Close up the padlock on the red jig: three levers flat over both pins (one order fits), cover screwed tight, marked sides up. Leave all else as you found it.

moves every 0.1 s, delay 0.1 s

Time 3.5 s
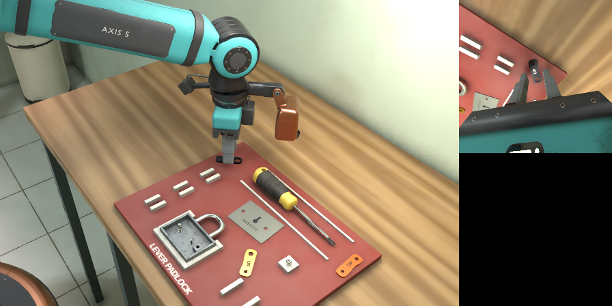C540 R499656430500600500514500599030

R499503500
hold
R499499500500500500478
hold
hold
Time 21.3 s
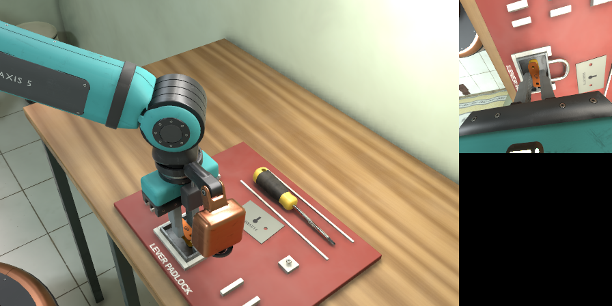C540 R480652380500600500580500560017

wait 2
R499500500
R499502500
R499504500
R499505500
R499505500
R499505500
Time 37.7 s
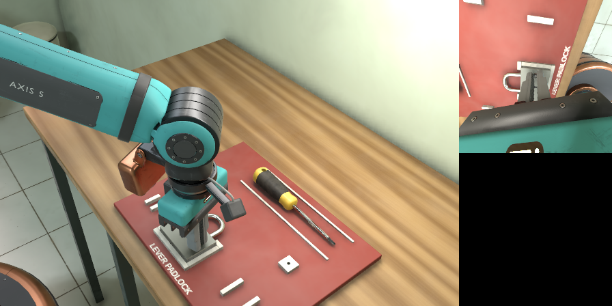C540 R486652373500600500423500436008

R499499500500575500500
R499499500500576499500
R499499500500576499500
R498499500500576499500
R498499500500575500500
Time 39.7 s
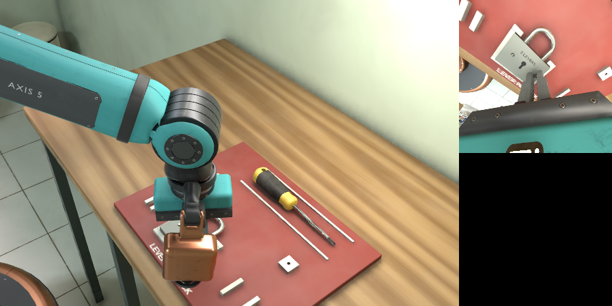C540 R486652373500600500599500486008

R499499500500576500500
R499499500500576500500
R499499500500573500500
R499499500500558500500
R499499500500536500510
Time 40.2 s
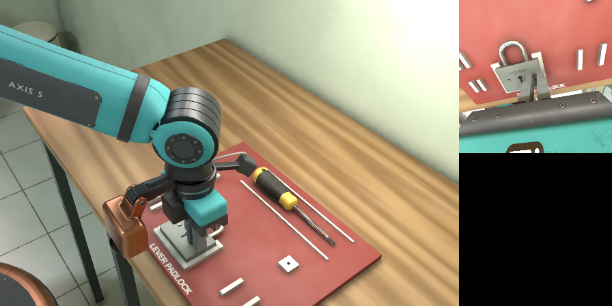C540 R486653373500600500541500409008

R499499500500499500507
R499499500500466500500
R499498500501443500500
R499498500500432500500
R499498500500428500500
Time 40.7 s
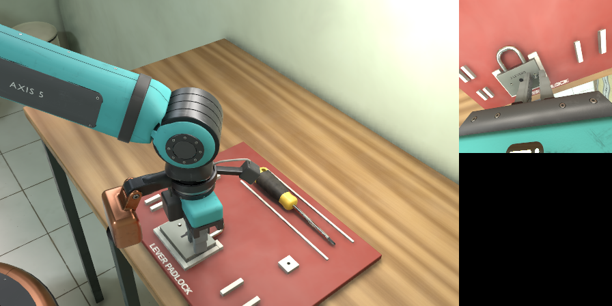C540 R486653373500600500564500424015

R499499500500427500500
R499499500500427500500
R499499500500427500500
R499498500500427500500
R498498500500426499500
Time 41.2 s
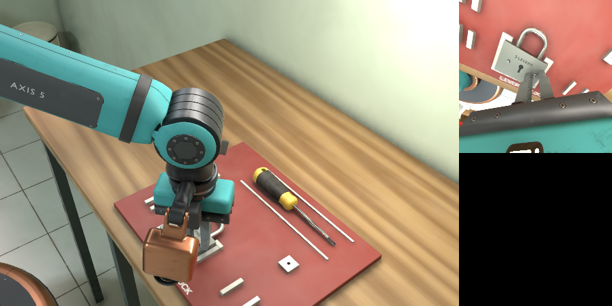C540 R486653373500600500600500501015

R498498500500426499500
R498499500500426499500
R499499500500427500500
R499499500500427500500
R499498500500427500500
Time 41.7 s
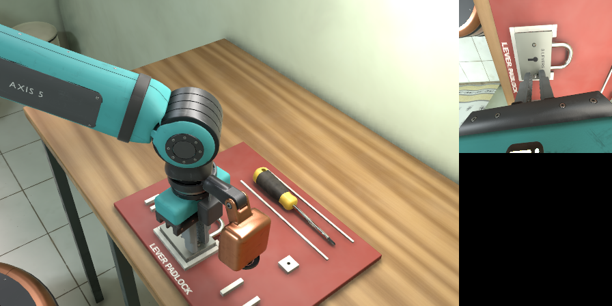C540 R486653373500600500545500589015

R499498500501427500500
R499498500501426500500
R499499500501426500500
R499499500500426500500
R499499500500427500500
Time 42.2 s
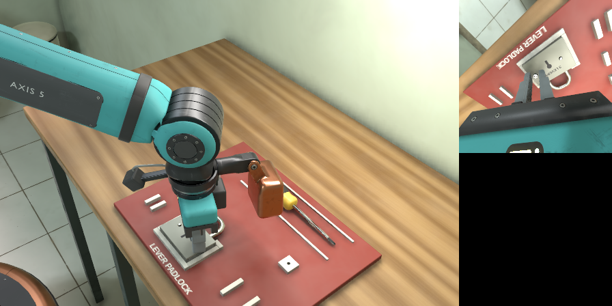C540 R486652373500600500458500591015

R499499500500427500500
R499499500500427500500
R498499500501427500500
R498498500501426500500
R499498500500426500500
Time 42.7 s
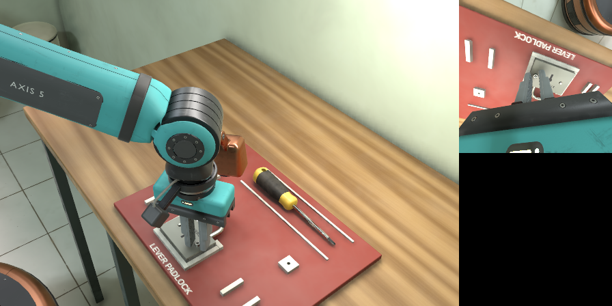C540 R486653373500600500401500516015

R499498500500426500500
R499499500500427500500
R499499500500431500500
R499499500500449500500
R499499500500470500500
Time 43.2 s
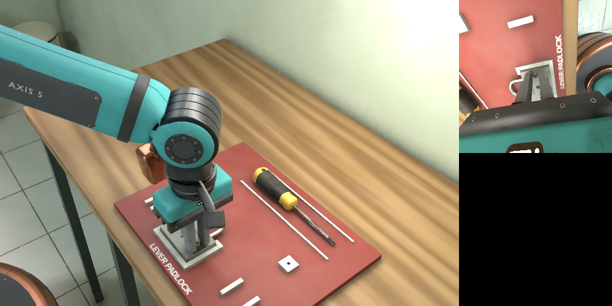C540 R486653373500600500431501427015

hold
hold
hold
hold
R499498500500521500485
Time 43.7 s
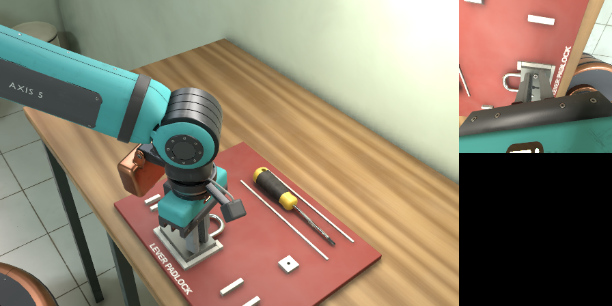C540 R486653373500600500445500416015

R499498500500543500500
R499498500500561500500
R499498500500569500500
R499498500500571500500
R499498500500572500500
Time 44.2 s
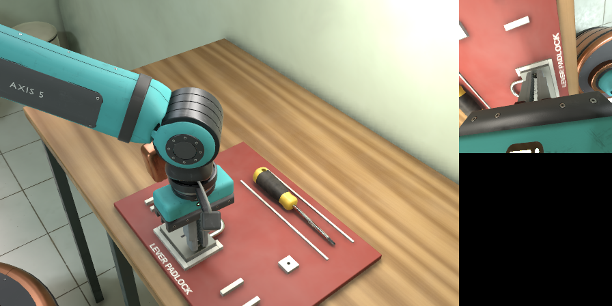C540 R486653373500600500407500464008

R498498500500572500500
R498498500500573500500
R498499500500573500500
R499499500500572500500
R499498500500572500500
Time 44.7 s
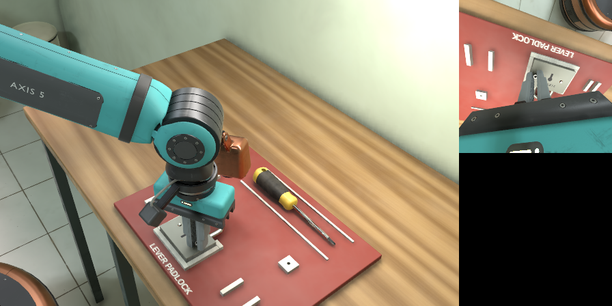C540 R486653373500600500418500557008

R499498500499572500500
R499498500499572499500
R499498500499572499500
R499498500500572499500
R499498500500573500500
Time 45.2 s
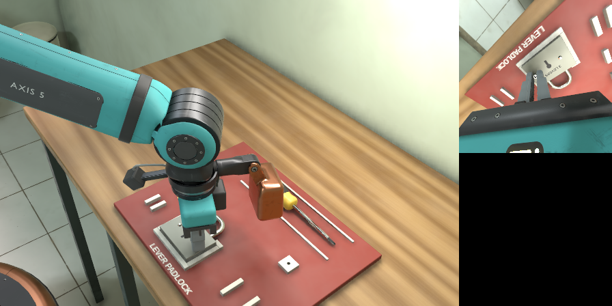C540 R486653373500600500501500600008

R499498500500573500500
R499498500499572500500
R498498500499572500500
R498498500500572500500
R498498500500572500500
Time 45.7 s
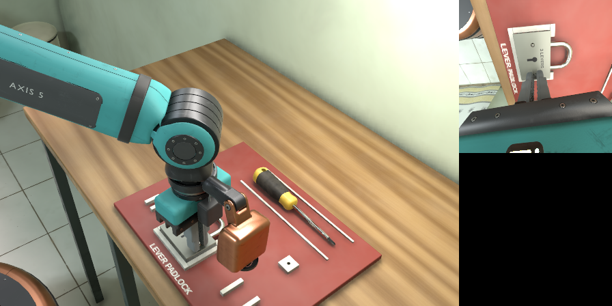C540 R486653373500600500583500556008

R499498500500572500500
R499498500500572501500
R499498500500573501500
R499498500500573500500
R499498500500573500500
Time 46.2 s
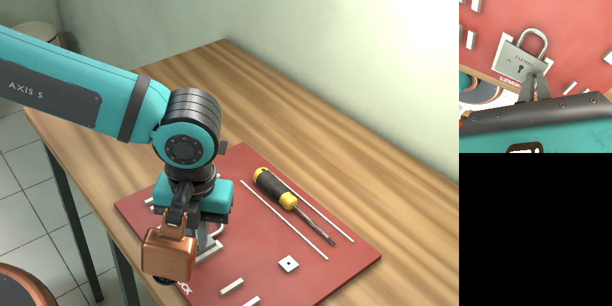C540 R486653373500600500593500462008

R499498500500572500500
R499498500500569500500
R499498500500555500500
R499498500501535500510
R499498500501499500507
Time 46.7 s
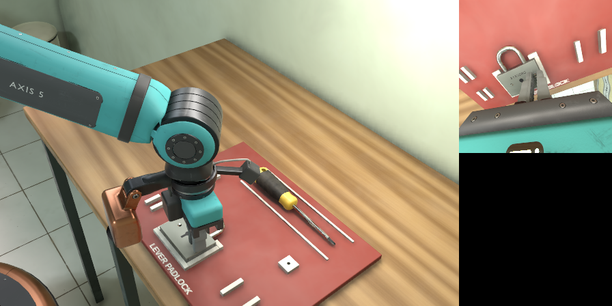C540 R486653373500600499529499404009

R499499500501467500500
R499499500500443500500
R499499500500432500500
R498499500500428500500
R498499500500427500500
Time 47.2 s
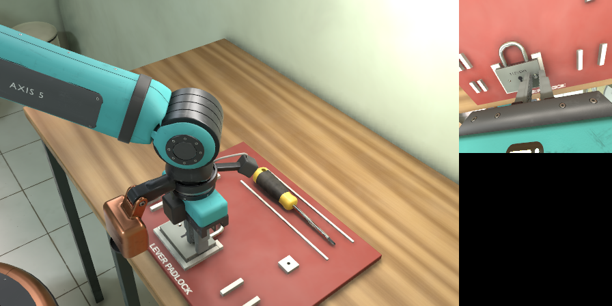C540 R486653373500600500571500430015

R498499500500427500500
R499499500500427499500
R499498500500427499500
R499498500500427499500
R499498500500427500500
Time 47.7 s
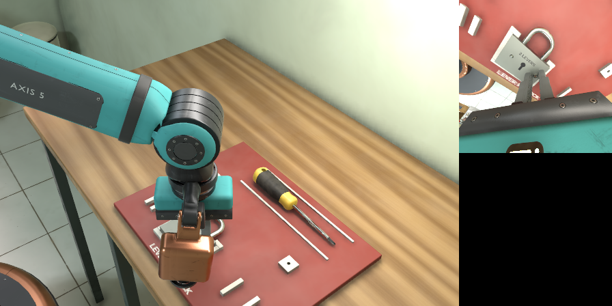C540 R486653373500600500598500521015

R499499500500427500500
R499499500500427500500
R498499500500427499500
R498498500500426499500
R498498500500426499500
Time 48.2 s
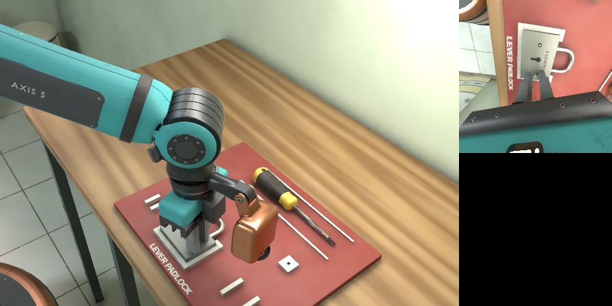C540 R486653373500600500537500593015

R499498500500427500500
R499499500500427500500
R499499500501427500500
R499499500501427500500
R499499500500427500500
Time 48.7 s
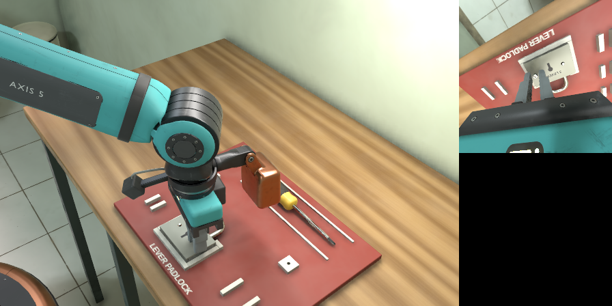C540 R486653373500600500442500582015

R499499500500427500500
R499499500500426500500
R499498500500426500500
R499498500500427500500
R499498500500427500500
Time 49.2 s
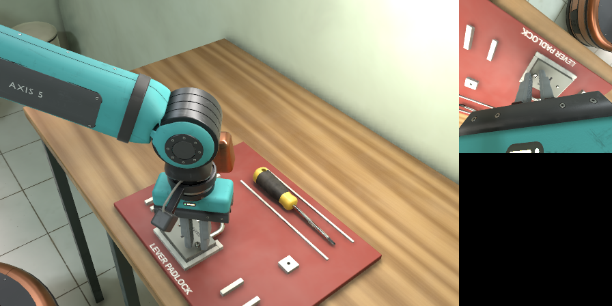C540 R486653373501600500400501497015

R499499500500427501500
R499499499500430501500
R499499500500449501500
R499499500500470500500
hold
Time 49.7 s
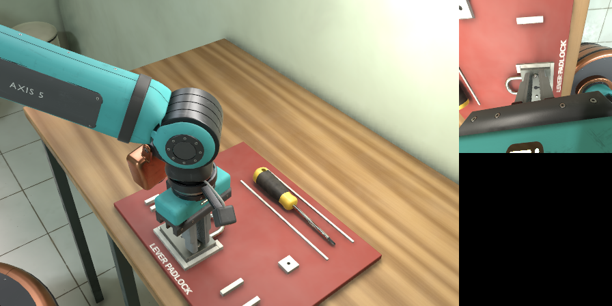C540 R486653373500600500439500421015

hold
hold
hold
R499498500500522500485
R499498500500543500500
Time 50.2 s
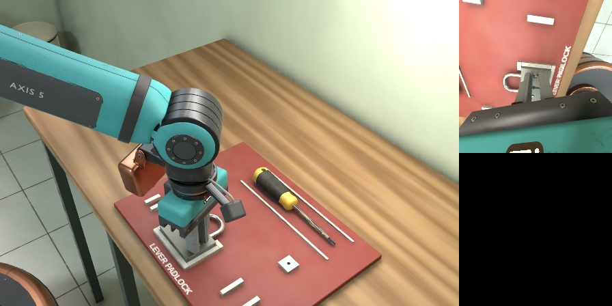C540 R486653373500600500444500417015

R499498500500561500500
R498498500500568500500
R498498500500571500500
R498498500500572500500
R499499500500572500500
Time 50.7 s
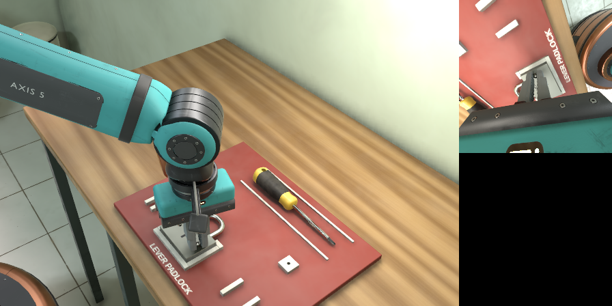C540 R486653373500600500401500483008

R499499500500572500500
R499499500500572499500
R499498500500572499500
R499498500500572500500
R499498500500572500500
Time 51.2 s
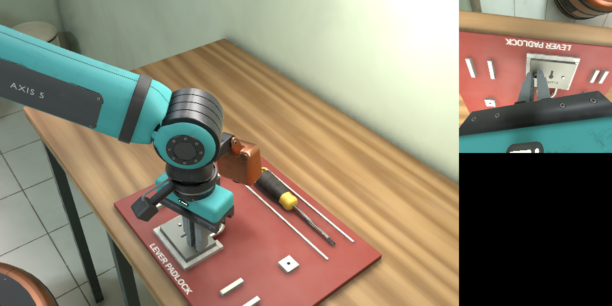C540 R486653373500600500431500572008

R499498500499572500500
R498498500499572500500
R498498500499572500500
R498498500499573500500
R499498500500573500500
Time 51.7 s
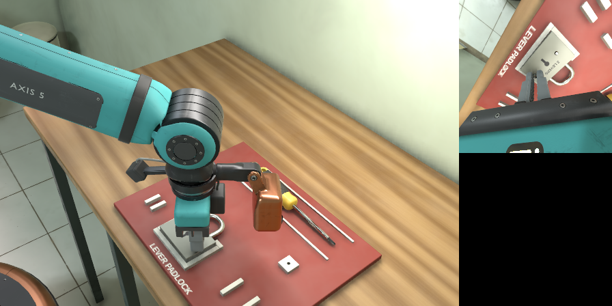C540 R486653373500600500520500598008

R499498500500572500500
R499498500500572500500
R499498500499572500500
R499498500499572500500
R499498500500572500500
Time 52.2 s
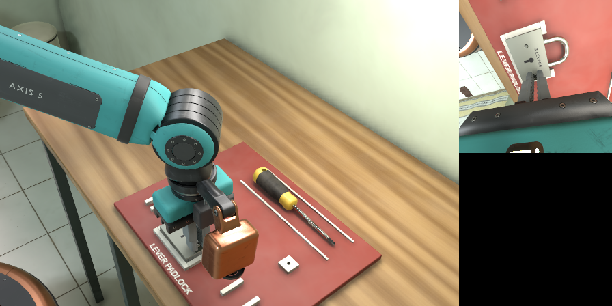C540 R486653373500600500596500529008

R499499500500572500500
R499499500500572500500
R499498500500572500500
R499498500500572500500
R499498500500572500500
